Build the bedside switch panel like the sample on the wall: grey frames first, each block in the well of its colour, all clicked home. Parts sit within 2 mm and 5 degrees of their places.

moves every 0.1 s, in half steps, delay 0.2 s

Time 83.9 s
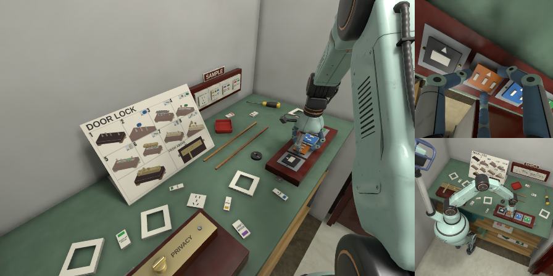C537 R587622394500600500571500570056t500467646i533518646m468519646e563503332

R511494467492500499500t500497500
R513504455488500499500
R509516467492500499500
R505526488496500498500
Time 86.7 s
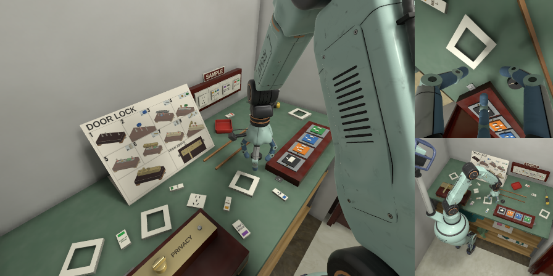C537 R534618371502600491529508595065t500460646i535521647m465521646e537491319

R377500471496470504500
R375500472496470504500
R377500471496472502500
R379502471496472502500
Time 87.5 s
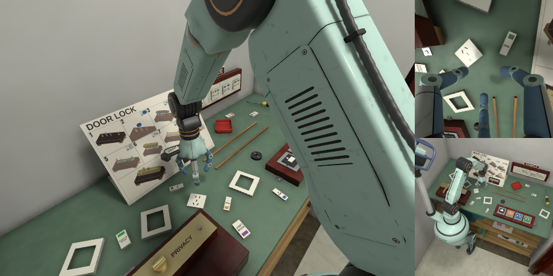C537 R481618358503599488485513598065t500460646i535521647m465521646e514495314

R465548491500488502500
R488532497
R496512500
hold
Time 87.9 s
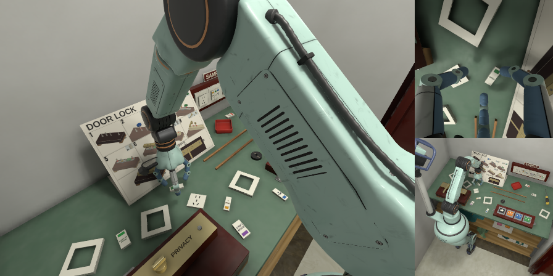C537 R466625354505599487470514594065t500460646i535521647m465521646e504502316

hold
hold
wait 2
R504504502
R506512504
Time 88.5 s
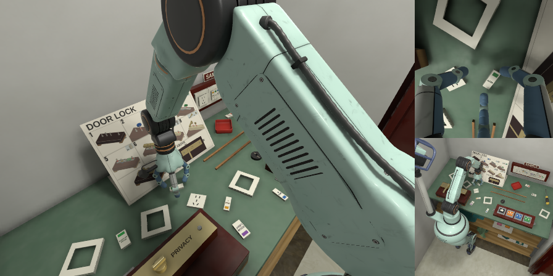C537 R466626355504599487470514594065t500460646i535521647m465521646e504503317

R504522502
R502530502t500505501i496497500m504497500
R500524500t500509501
R500514500t500504500i495497500m504498500
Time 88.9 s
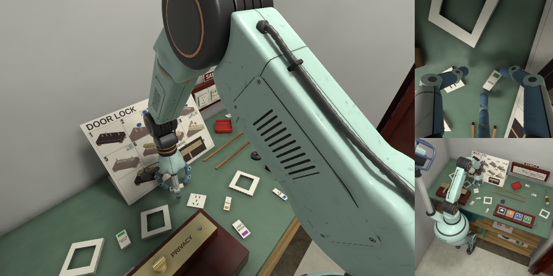C537 R466630355504599487470514594065t500460646i535521647m465520646e503505318

Rt500505500i495498500m504498500
R502508498i495498500m504498500
R500508498498502498500m504498500
Rt500502499i496499499
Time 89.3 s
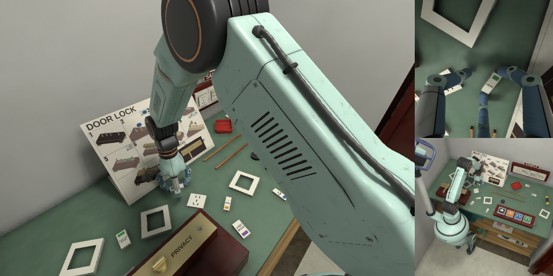C537 R466632355504599488470513595055t500467647i532518647m468518646e503506319

R502508498t500504498i492497498m507497498
Rt500506497i490495497m510495497
hold
Rt500503499i490496498
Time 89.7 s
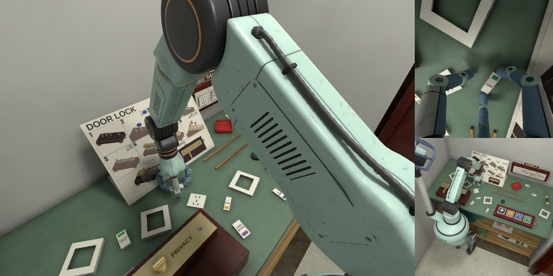C537 R466632355504599488471513595050t500472645i531516646m469516646e503506319

Rt500501500
R502504496t500500501i491497499m509498499
R502494496t500499501i492498499m508499499
R502480498
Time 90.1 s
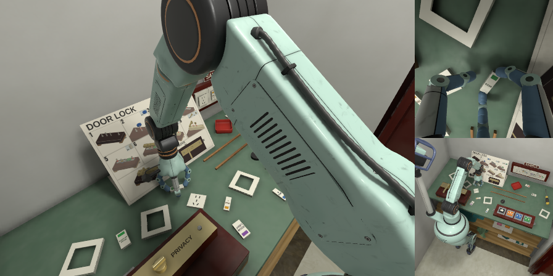C537 R466632355504599487471513595046t500475644i531515645m469514645e502506319

R506452502t500499500m507499498
R516430505500506500500i493499498
R545440515500516500500t500499500
R578460524500524500500i493499499m507499499
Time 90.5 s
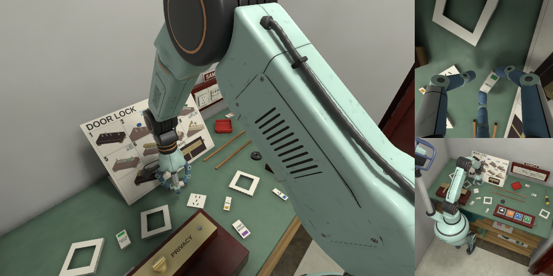C537 R467625355504599487471514595047t500474645i531515646m469515646e504503317

R605482532500528500500
R619494537500530500500
R625500538500532500500
R627500538502532498500
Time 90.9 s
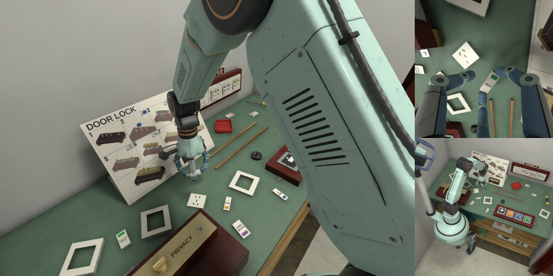C537 R485617361501599487489513599047t500474645i531515646m469515646e515495315

R627500538502532498500
R627500538500532498500
R625500538500530498500
R627502538502530498500
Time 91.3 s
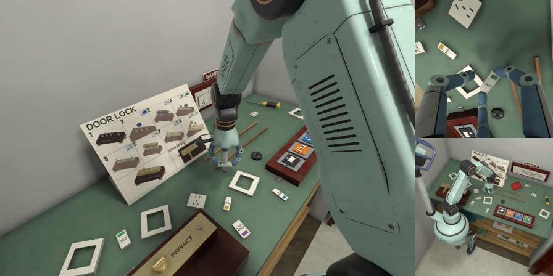C537 R513617369497599487513513598047t500474645i531515646m469515646e528493319

R627502536502530498500
R625500536502532498500
R623500539502532498500
R623500539502530498500
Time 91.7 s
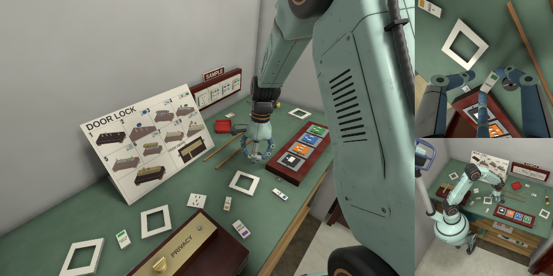C537 R540618378495599489536512593047t500474645i531515646m469515646e540493323

R627500538500530498500
R623500537500532498500
R609502534502530498500
R592502527502526498500
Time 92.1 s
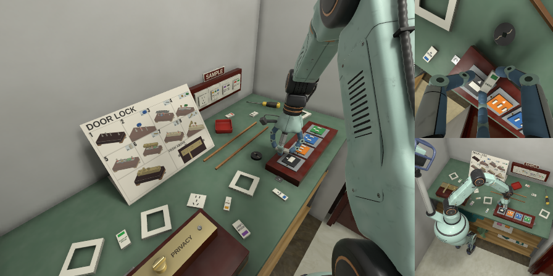C537 R568617386493599490557512581047t500474645i531515646m469515646e554498328

R562508517502520498500
R531514510502510498500
R508510503500504498500
hold
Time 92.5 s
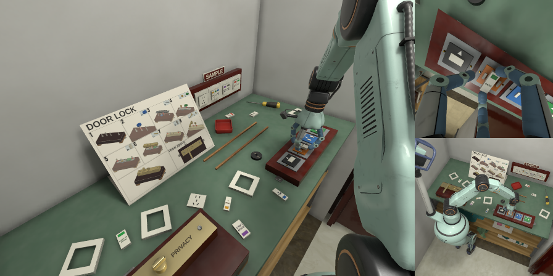C537 R585619391492599493570511570047t500474645i531515646m469515646e564503332

hold
R500500500
hold
hold
hold
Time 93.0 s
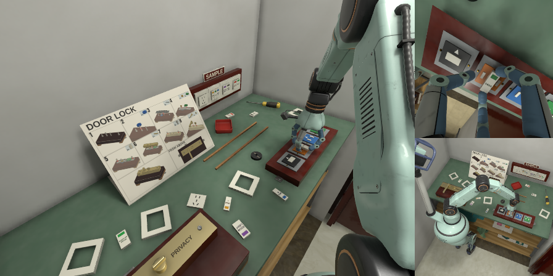C537 R585620391492599493571511570047t500474645i531515646m469515646e565504333

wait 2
R500502502
R500504502
R500506502
R500506502
R500508500
R500508500
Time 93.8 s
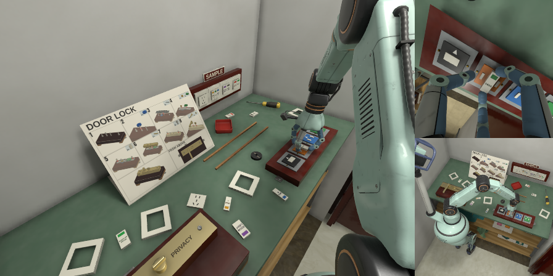C537 R585620392492599493571511570047t500474645i531515646m469515646e565504333

hold
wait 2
R500502498t500498501i494500499m506500499
R498502496t500494501i498502499m502502499
Rt500489501i502505500m498504500
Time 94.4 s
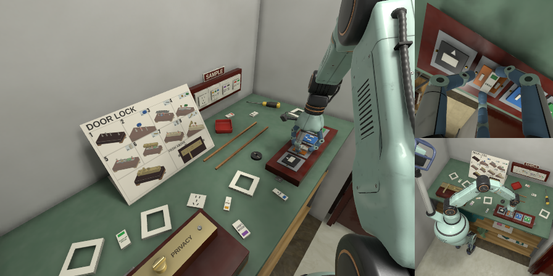C537 R585622392492599493571511570047t500474645i531515646m469515646e565505334

R498500498t500489501i503505500m496505500
R498498498i503504501
R498496498m498503501
R498490500m499501500
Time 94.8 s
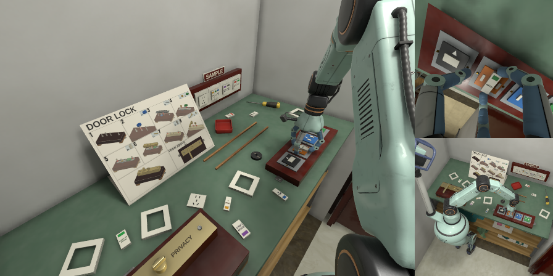C537 R585622391492599493571511570058t500464646i533518646m467518646e565505333

R500486500
R506484494
R513486485498500502500
R524492472496500502500i500500499
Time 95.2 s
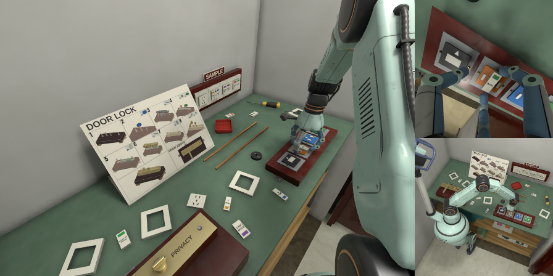C537 R585620391492599493571511570064t500461646i535520647m465520646e565504333

R531500463496500504500
R522512474
R507520491
R500518500
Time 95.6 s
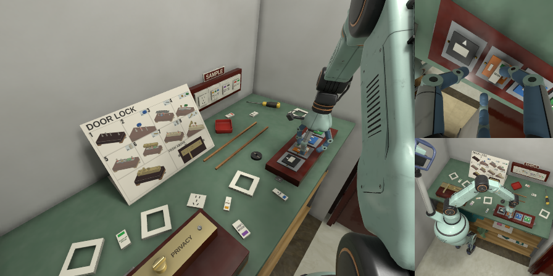C537 R589618386490599491571513570064t500461646i535520646m465520646e567502330

R500518498i500500501
R500518498i501501502
Ri501502503
hold
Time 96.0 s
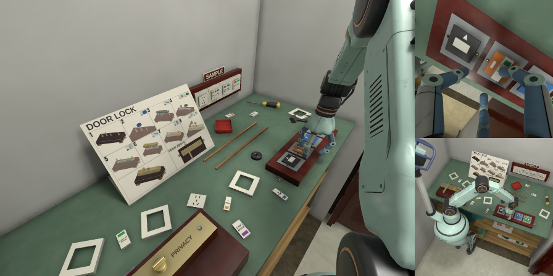C537 R590620385490599492571513570063t500461646i534519644m465520646e568502330

Ri501503504
R498514496
R498506496i502504504
R498498496t500498500i503505504
R496492496
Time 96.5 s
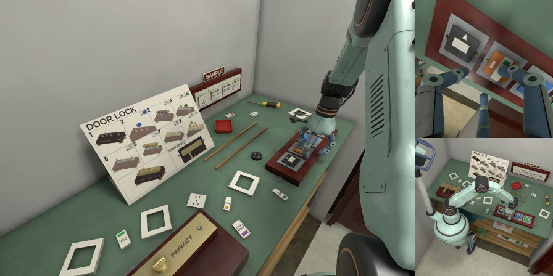C537 R590620385490599493571512570063t500461646i534518645m465520646e568502330

R489488491t500499500i503504502
R470490470496504498500i501501500
R446496446498506500500i499498498
R424498426500506500500
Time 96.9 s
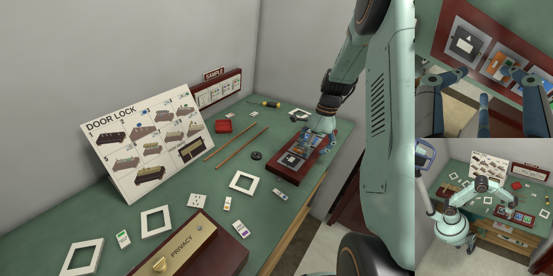C537 R589618384490599491571513570067t500459646i536523649m465520646e567500329

R411498411500506500500
R404498403498508500500
R405500407498508502500
R409508411498508502500
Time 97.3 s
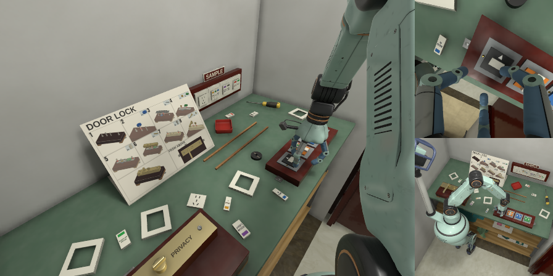C537 R574618368490599491574513566065t500459646i535521647m465520646e558491320

R417516416498508500500
R441530442
R465540467500502502500
R487534487500502502500
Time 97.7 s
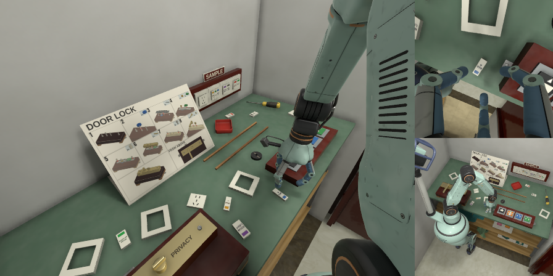C537 R554619349490599491578513561065t500459646i535521647m465520646e549484310

R498522496
hold
R500502500
hold
